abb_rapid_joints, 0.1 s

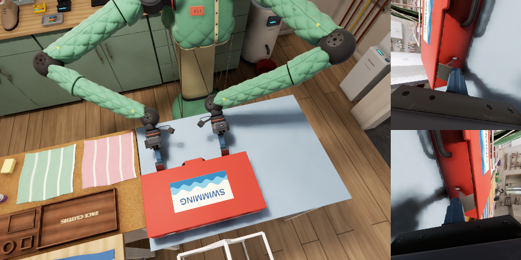R joints 54 71 -81 124 4 -54 -6, 727 -362 889, 85 1 -53, 53 0 85, 0. L joints 94 15 -126 116 21 -83 35, 726 -65 890, 85 0 -53, -53 0 -85, 0. Torso joints 715. Base. Camera 1119 -261 1836, -48 9 -87, 23 97 -3
T_ROB_R: MoveAbsJ [53.8,70.5,-81.4,124.5,4.2,-53.8,-5.7], vmax, fine, tool0;
T_ROB_R: g_MoveTo 0.0;
T_ROB_L: MoveAbsJ [94.5,14.5,-125.9,115.6,21.0,-83.2,35.1], vmax, fine, tool0;
T_ROB_L: g_MoveTo 0.0;
Set_torso [715.0];
Set_base [0.0,0.0,0.0];

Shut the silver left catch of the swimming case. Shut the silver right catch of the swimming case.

T_ROB_R: MoveAbsJ [53.1,70.3,-80.8,124.1,1.1,-53.4,-4.0], vmax, fine, tool0;
T_ROB_L: MoveAbsJ [94.5,14.2,-126.3,115.2,19.0,-84.2,35.6], vmax, fine, tool0;
